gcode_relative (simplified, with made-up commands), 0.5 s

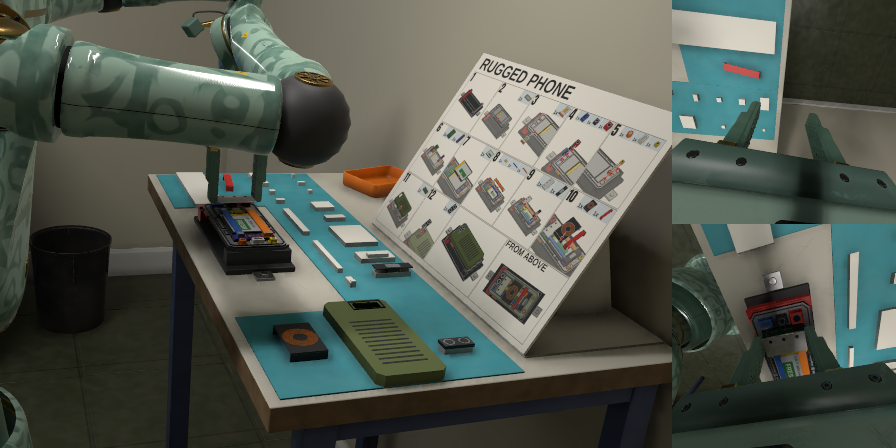R 434 2 57, 0 0 -100, 100 1 0, 51. L 502 291 112, 0 0 -100, 11 99 0, 58. Base. Camera 167 -1055 403, 35 88 -33, 94 -34 10

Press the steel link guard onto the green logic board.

T1 G91 G1 X-0.2 Y0.2 Z-13.5 A0.0 B0.0 C0.0 S40.9
